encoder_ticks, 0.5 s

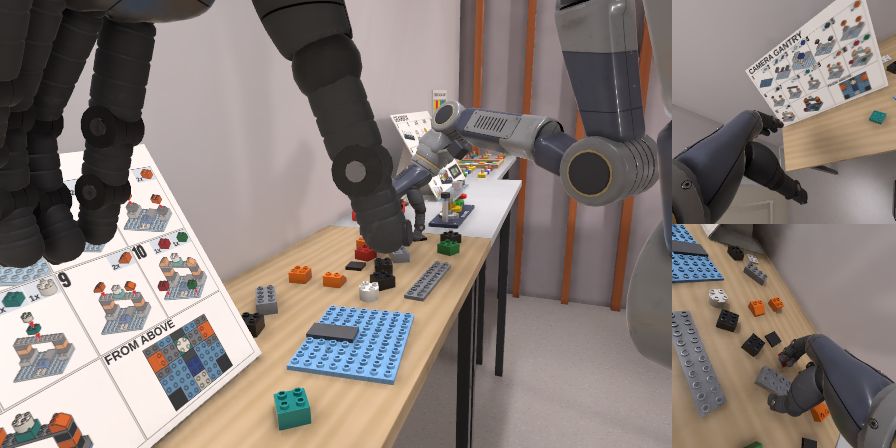R joints 8 -6 43 101 38 -82 -67, 333 -373 48, 0 0 -100, 96 27 0, 53, tips 15 13 124, 24 80 125, 6 81 125, -10 40 67, -22 39 59. L joints 37 14 -1 135 24 -115 -20, 349 310 260, 0 0 -100, -100 0 0, 96, tips 15 12 123, 21 -106 124, 4 -106 125, -13 -107 122, -28 -104 102. Torso joints 697. Base. Camera 276 452 296, 21 -94 -26, -98 -20 -5
2142,1983,2538,3198,2477,1119,1288,53,15,13,124,24,80,125,6,81,125,-10,40,67,-22,39,59,2474,2206,2040,3578,2317,736,1819,96,15,12,123,21,-106,124,4,-106,125,-13,-107,122,-28,-104,102,697,0,0,2048

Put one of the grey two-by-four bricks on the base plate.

2138,1969,2526,3149,2490,1176,1263,35,15,21,124,24,70,125,6,71,125,-10,40,67,-21,39,59,2474,2206,2040,3578,2317,736,1819,96,15,12,123,21,-106,124,4,-106,125,-13,-107,122,-28,-104,102,697,0,0,2048
